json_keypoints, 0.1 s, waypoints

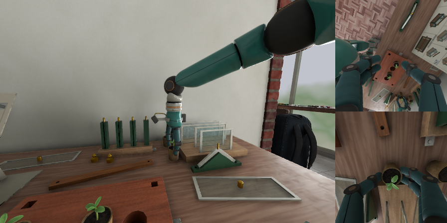R 566 -209 47, 1 0 -100, 99 -17 1, 36, tips 0 -27 145, 12 26 146, -12 27 147. L 315 255 312, 0 0 -100, 97 26 0, 45, tips 0 32 146, 12 -31 147, -12 -31 147. Base. Head -22 8. Camera 194 -35 248, 92 -37 -14, -37 -93 0
{"right": {"points": [565.6, -208.8, 167.2, 538.7, -204.5, 47.0, 594.2, -214.0, 47.4], "thumb": [0.0, -26.8, 145.4], "index": [11.5, 26.4, 146.4], "middle": [-11.5, 26.8, 146.6]}, "left": {"points": [315.9, 254.5, 431.7, 346.9, 263.1, 311.6, 283.9, 246.5, 311.8], "thumb": [0.0, 31.5, 145.6], "index": [11.5, -30.6, 146.6], "middle": [-11.5, -30.9, 146.9]}, "base": [0.0, 0.0, 0.000], "head": [-0.382, 0.140]}

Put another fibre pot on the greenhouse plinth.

{"right": {"points": [565.9, -207.9, 170.3, 545.8, -205.7, 50.2, 587.1, -212.7, 50.4], "thumb": [0.0, -19.5, 143.7], "index": [11.5, 20.8, 145.3], "middle": [-11.5, 21.1, 145.0]}, "left": {"points": [315.4, 254.4, 431.7, 346.6, 262.9, 311.7, 284.0, 246.7, 311.8], "thumb": [0.0, 31.7, 145.6], "index": [11.5, -31.2, 146.6], "middle": [-11.5, -31.1, 146.9]}, "base": [0.0, -0.5, 0.001], "head": [-0.379, 0.140]}
